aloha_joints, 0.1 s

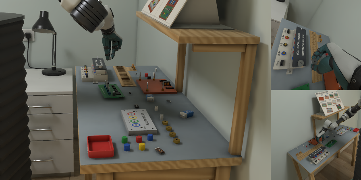R joints -24 55 116 27 -51 38, 375 -421 120, 0 0 -100, 99 -13 0, 17, tips 15 29 125, 24 60 126, 6 62 125, -10 43 56, -22 42 51. Torso joints 448. Base. Camera -1167 -815 474, 94 16 -31, 18 -98 4
[-0.418, 0.960, 2.025, 0.471, -0.890, 0.663, 0.17, 0.015, 0.029, 0.125, 0.024, 0.060, 0.126, 0.006, 0.062, 0.125, -0.010, 0.043, 0.056, -0.022, 0.042, 0.051, 0.448, 0.000, 0.000, 0.000]

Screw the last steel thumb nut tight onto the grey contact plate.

[-0.430, 0.971, 2.030, 0.466, -0.881, 0.677, 0.02, 0.017, 0.043, 0.121, 0.023, 0.052, 0.124, 0.006, 0.056, 0.123, -0.010, 0.042, 0.056, -0.022, 0.042, 0.051, 0.448, 0.040, 0.009, 0.073]
